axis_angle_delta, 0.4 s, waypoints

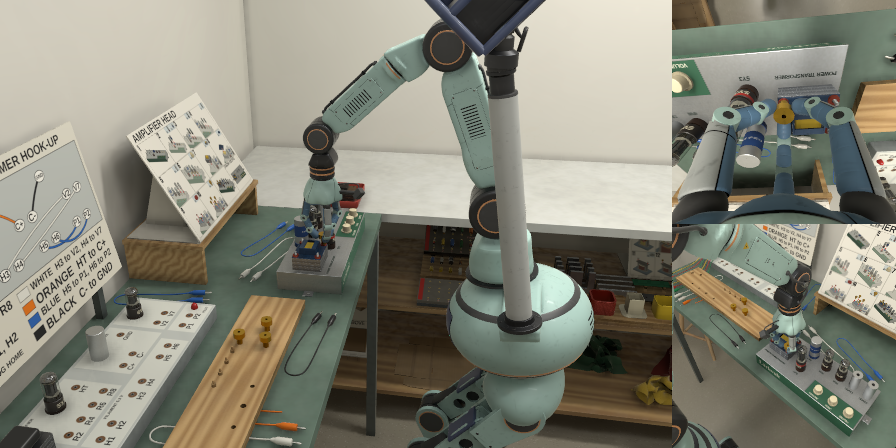R 371 27 976, 1 0 -100, 47 88 1, 21, tips 0 -19 147, 17 9 147, -16 9 148. Base. Camera -87 1375 1668, 27 -86 -42, -96 -29 -1

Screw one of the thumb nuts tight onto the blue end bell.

position: 0.0 0.0 0.0; rotation: 0.01 0.04 -1.00 0.3; gripper: 0.4; thumb: 0.0 1.3 -0.7; index: -1.7 -0.9 -0.9; middle: 1.8 -1.0 -1.0
base: 0.0 0.0 0.0
